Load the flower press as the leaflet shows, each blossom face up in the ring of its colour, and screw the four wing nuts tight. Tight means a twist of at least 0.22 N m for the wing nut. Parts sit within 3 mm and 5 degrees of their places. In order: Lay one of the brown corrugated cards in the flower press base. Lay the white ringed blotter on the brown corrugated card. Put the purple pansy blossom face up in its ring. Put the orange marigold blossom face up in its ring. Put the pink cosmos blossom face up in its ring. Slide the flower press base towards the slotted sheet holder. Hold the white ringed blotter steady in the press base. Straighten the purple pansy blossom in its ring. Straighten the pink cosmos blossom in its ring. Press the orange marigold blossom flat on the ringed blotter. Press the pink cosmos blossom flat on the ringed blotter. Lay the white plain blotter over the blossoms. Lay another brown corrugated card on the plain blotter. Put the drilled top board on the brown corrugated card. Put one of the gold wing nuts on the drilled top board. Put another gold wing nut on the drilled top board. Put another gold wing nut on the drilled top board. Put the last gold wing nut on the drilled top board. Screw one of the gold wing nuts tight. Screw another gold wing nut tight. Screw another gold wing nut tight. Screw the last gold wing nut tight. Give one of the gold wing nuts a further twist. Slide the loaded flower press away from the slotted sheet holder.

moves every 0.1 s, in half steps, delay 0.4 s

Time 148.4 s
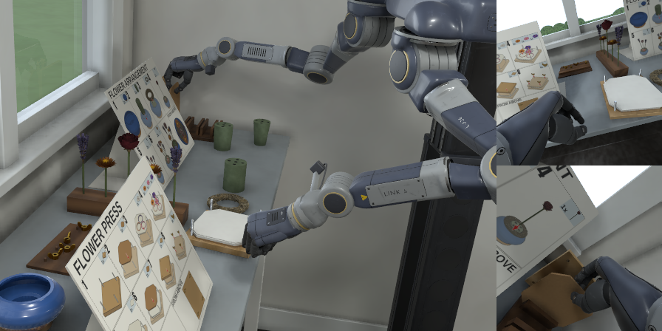C521 R453645773470591529406467505003t515535624i524555625m507553626r490540566l479539560e564606728 L521664552493592540600507502000t514462625i516445626m506457574r490460566l478461560e617594499

Rm500495498r500500497
R500494500500500498500i499497499r500500497l501501497
R498484498499502488500r500500497e487472514
R496476498498506480500r500500497l500500498e474456519
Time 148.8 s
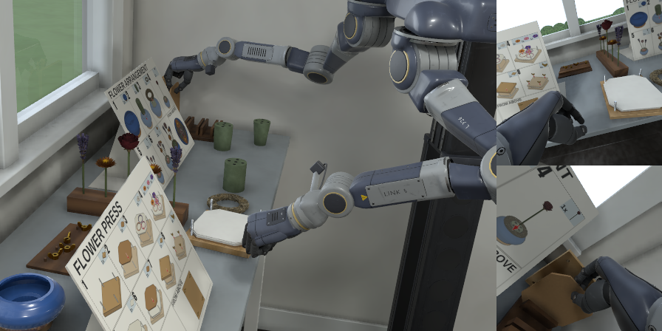C521 R453645773470591529406467505001t515536624i523553625m506552625r490540565l479539558e564606728 L521664552493592540600507502000t514462625i516445626m506457574r490460566l478461560e617594498

R496468500497508472500m499494497r500500497l500500498
R494464501494510466500
R494456501494510466500r500501497l500501498
R498446500497508470500
